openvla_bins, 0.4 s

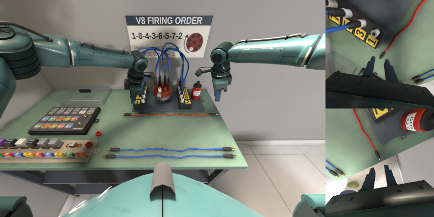R 268 -59 536, 26 66 70, 19 -75 64, 27. L -156 -49 563, -30 62 73, 29 78 -55, 27. Base. Head 0 43. Camera 460, 0 -73 -68

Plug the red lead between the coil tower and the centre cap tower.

135 162 139 112 146 84 62 112 146 138 102 119 176 62 128 128 128 128 128
